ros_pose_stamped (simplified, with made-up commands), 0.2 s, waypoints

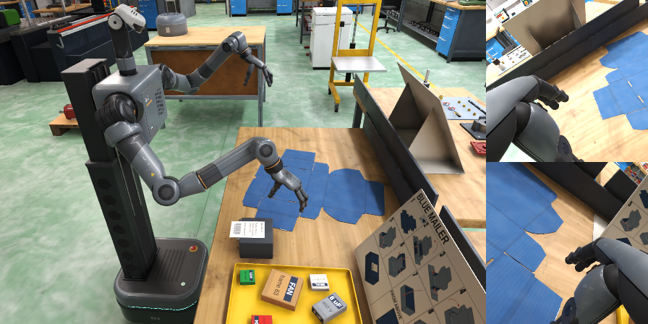R 642 -229 109, -11 2 -99, 97 -23 -11, 96, tips 17 -13 122, 29 106 123, 6 107 125, -18 107 121. L 507 383 328, -2 -16 -99, -100 3 2, 96, tips 17 13 122, 29 -106 123, 6 -107 125, -18 -107 121. Base. Camera 595 -1148 843, -10 84 -53, 100 9 -4
right_pose: {position: {x: 0.6421, y: -0.2287, z: 0.1085}, orientation: {x: -0.782, y: -0.621, z: 0.038, w: 0.041}}
right_gripper: {position: 0.0960}
right_thumb: {thumb_x: 0.0169, thumb_y: -0.0127, thumb_z: 0.1219}
right_index: {index_x: 0.0291, index_y: 0.1060, index_z: 0.1235}
right_middle: {middle_x: 0.0056, middle_y: 0.1070, middle_z: 0.1246}
right_ring: {ring_x: -0.0180, ring_y: 0.1068, ring_z: 0.1211}
left_pose: {position: {x: 0.5074, y: 0.3834, z: 0.3276}, orientation: {x: 0.695, y: -0.714, z: 0.050, w: 0.066}}
left_gripper: {position: 0.0960}
left_thumb: {thumb_x: 0.0168, thumb_y: 0.0126, thumb_z: 0.1220}
left_index: {index_x: 0.0291, index_y: -0.1060, index_z: 0.1235}
left_middle: {middle_x: 0.0056, middle_y: -0.1069, middle_z: 0.1246}
left_ring: {ring_x: -0.0180, ring_y: -0.1070, ring_z: 0.1210}
base: {forward: 0.0000, left: 0.0000, turn_left: 0.000}

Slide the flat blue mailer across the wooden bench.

right_pose: {position: {x: 0.6422, y: -0.2293, z: 0.1084}, orientation: {x: -0.782, y: -0.621, z: 0.038, w: 0.041}}
right_thumb: {thumb_x: 0.0168, thumb_y: -0.0127, thumb_z: 0.1219}
right_index: {index_x: 0.0291, index_y: 0.1059, index_z: 0.1235}
left_pose: {position: {x: 0.5638, y: 0.3638, z: 0.2877}, orientation: {x: 0.686, y: -0.716, z: 0.075, w: 0.106}}
base: {forward: -0.0001, left: 0.0000, turn_left: 0.000}
